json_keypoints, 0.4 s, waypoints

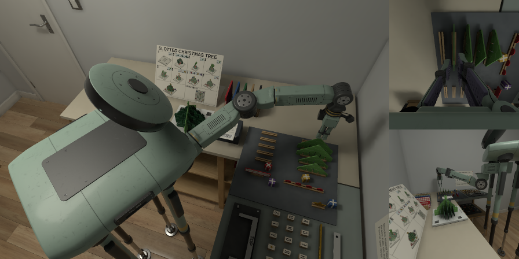R 816 -314 146, 0 0 -100, -88 -48 0, 14. Base. Camera -27 -524 1097, 36 52 -77, 75 -65 -9
{"arm": {"points": [815.8, -314.2, 266.4, 830.6, -306.0, 146.4, 800.7, -322.3, 146.4]}, "base": [0.0, 0.0, 0.000]}

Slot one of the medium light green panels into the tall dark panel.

{"arm": {"points": [816.2, -314.0, 241.4, 831.0, -305.8, 121.4, 801.1, -322.1, 121.4]}, "base": [-0.2, 0.1, 0.001]}
